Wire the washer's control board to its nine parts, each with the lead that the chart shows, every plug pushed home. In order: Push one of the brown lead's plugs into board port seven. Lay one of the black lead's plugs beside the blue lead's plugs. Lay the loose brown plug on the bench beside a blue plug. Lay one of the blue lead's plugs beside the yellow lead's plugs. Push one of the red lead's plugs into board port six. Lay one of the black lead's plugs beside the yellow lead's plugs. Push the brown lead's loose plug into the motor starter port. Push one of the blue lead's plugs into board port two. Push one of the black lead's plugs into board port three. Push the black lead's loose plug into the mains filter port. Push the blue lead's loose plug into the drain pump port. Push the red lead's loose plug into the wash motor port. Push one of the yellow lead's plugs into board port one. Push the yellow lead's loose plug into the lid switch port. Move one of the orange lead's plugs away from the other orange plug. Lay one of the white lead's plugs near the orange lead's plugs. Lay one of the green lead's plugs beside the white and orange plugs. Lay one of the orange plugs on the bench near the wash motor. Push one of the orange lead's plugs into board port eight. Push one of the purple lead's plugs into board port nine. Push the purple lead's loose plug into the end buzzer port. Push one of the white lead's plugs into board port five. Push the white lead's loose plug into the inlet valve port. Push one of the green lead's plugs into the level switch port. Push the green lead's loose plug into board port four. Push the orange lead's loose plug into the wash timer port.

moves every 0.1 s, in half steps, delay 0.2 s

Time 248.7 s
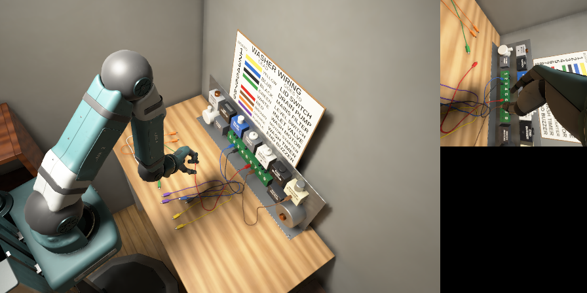C553 R490727398560580502513487598015t515526624i515568626m506543574e458598367

R482544478487484481500
R484536482
R490518489
R495506496500500500500
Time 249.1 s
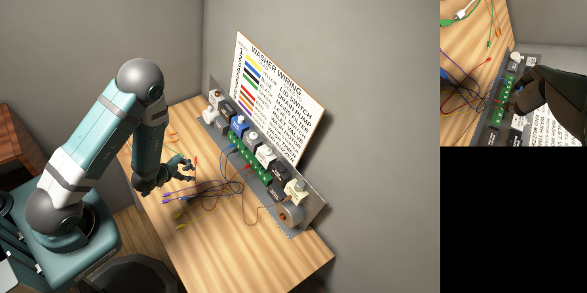C553 R487734394574567504495500600015t515526624i515568626m506543574e462607374

hold
hold
hold
hold
hold
